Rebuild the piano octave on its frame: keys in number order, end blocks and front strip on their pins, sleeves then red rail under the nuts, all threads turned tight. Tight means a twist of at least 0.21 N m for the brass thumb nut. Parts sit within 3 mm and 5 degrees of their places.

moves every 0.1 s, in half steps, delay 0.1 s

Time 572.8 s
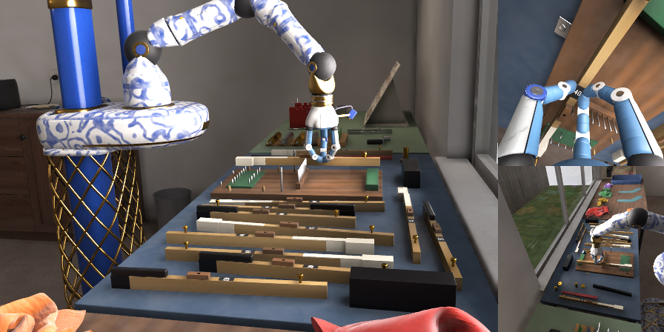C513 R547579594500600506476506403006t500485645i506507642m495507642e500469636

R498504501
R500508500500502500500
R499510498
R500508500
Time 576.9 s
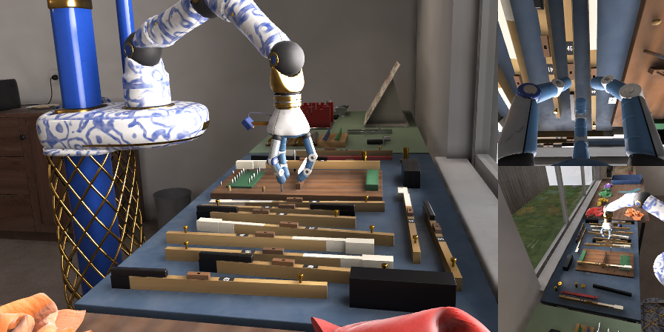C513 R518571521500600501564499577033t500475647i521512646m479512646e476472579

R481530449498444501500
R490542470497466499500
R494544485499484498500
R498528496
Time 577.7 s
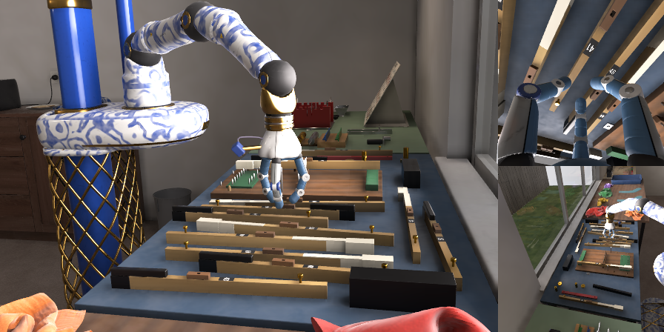C513 R514580509500600501526499596033t500475647i521512646m479512646e472485571

R461496501
R449496502500502500500
R451498501
R468498500
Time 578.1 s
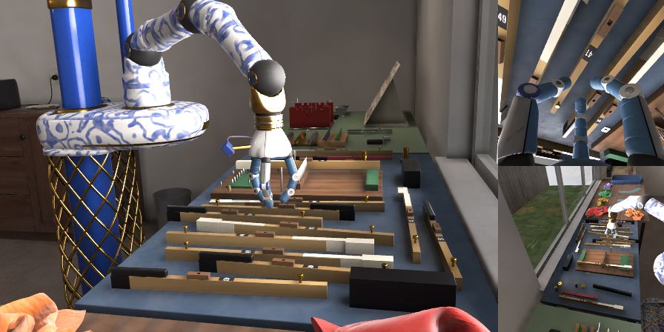C513 R507580509501600500527500596033t500475647i521512646m479512646e469479570

hold
R498500501
hold
R498502501
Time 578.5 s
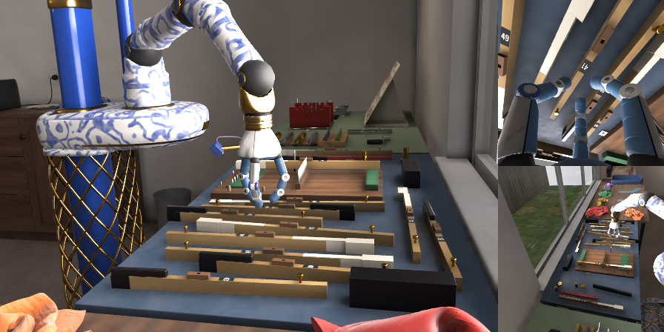C513 R503580510501600500527500596033t500475647i521512646m479512646e467476570

R489508500
R479516502
R483528501
R492534501t500503500i498499500m502499500
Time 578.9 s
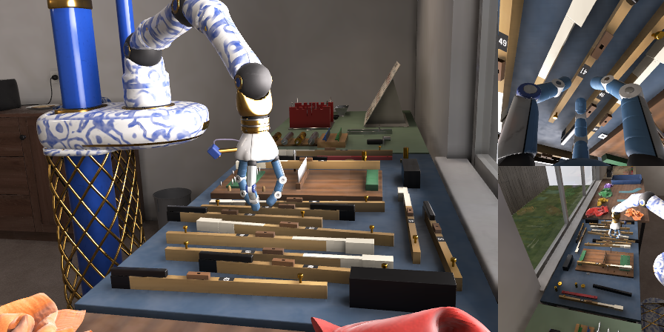C513 R501582510500600500527500596033t500475647i521512646m479512646e466476570

R500534500t500509500i493496500m507496500
R500524500t500512500i490494500m510495500
R500514500t500506500i495497500m505497500
Rt500506497i492495496m508495496
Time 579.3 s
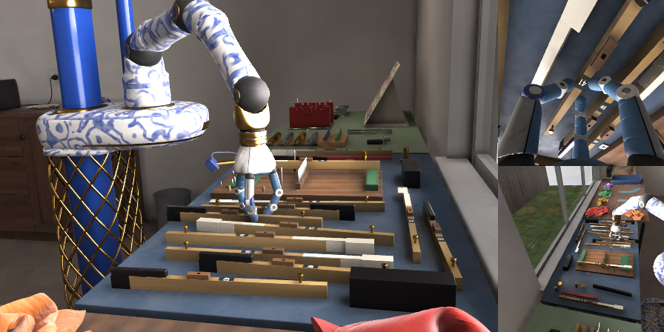C513 R500588510500600500527500596021t500482647i516509647m484509647e466480568

Rt500515490i482489487m518488487
Rt500524484i473483478m527483478
Rt500525484i477484481
Rt500527483i483483485m518483484
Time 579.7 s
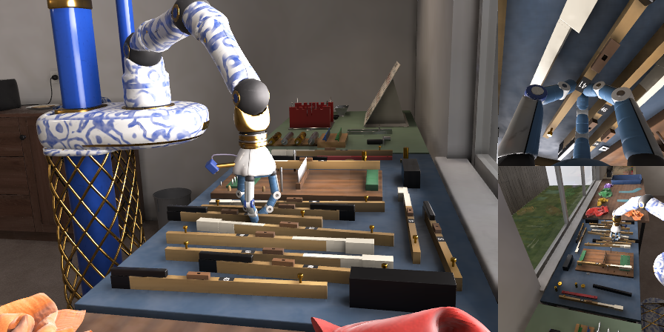C513 R500589510500600500527500596007t500484645i506508642m494507642e466481568

Rt500525485i480484482m521484481
hold
R500496500
R500482500e505488507
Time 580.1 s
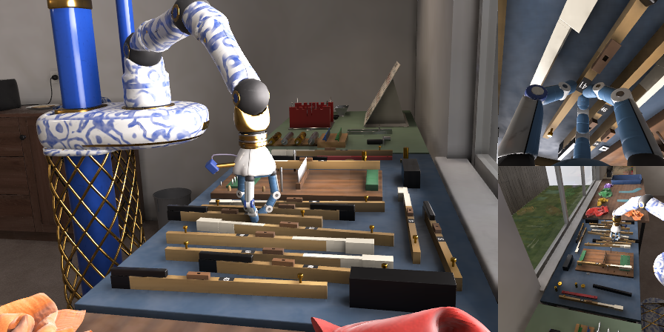C513 R500589510500600500527500596006t500485645i505508642m494508642e466481568

R501462502
R502430506
R508406514
R523402540
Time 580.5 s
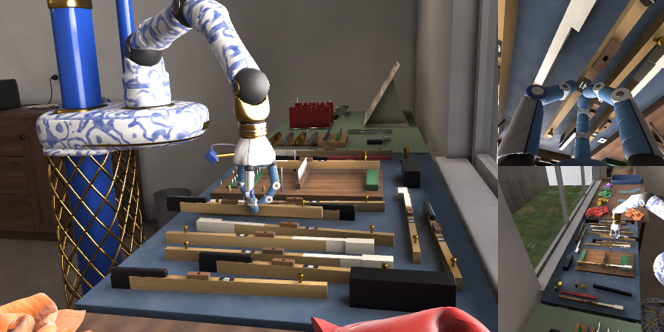C513 R500581510500600500527500596006t500485645i505508642m494508642e467475570

R541418567499500498500
R555448592499498498500
R563476606499498498500
R568494612499498498500
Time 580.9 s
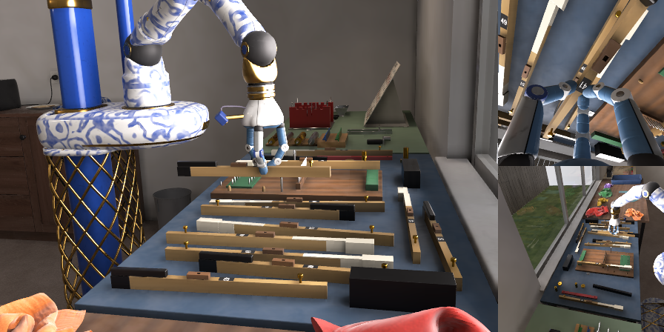C513 R508565523502600499527501596006t500485645i505508642m494508642e468458580

R568498612499498498500e535470563
R568500612499496498500e536476565
R568500612498496496500e533480564
R568500612
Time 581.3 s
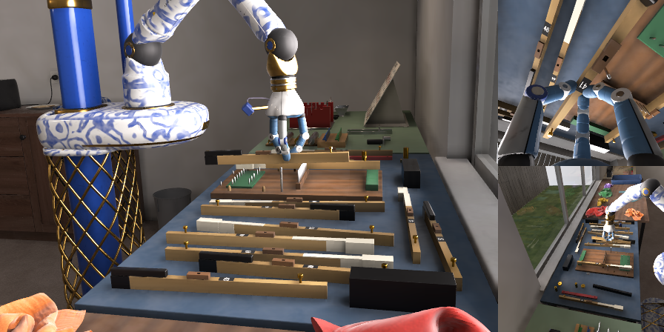C513 R522564546503600498525502597006t500485645i505508642m494508642e475451594

R568498612498498496500
R567500613
R566500611498498496500
R562502602
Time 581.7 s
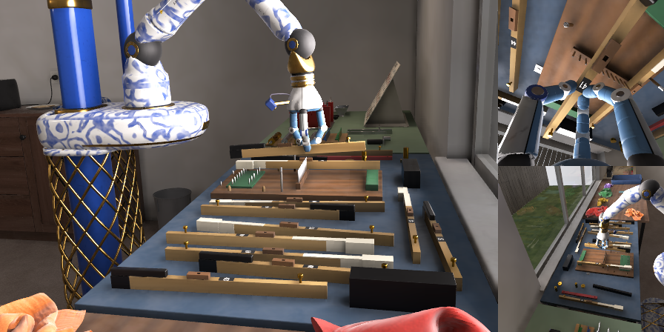C513 R536564570505600496523502597006t500485645i505508642m494508642e482448607

R555504590499498498500
R540512566501498497500
R527516543501498497500
R513512521
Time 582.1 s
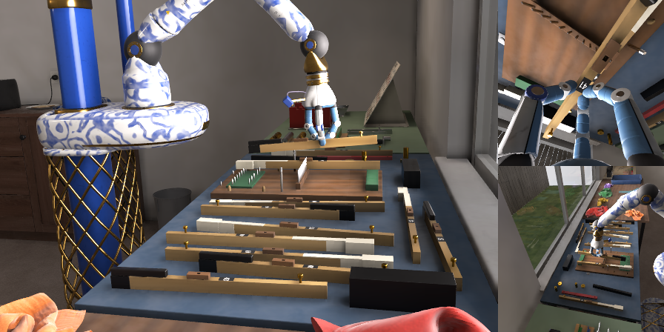C513 R547566589507600496522503597006t500485645i505508642m494508642e487450618

hold
hold
hold
R500498500
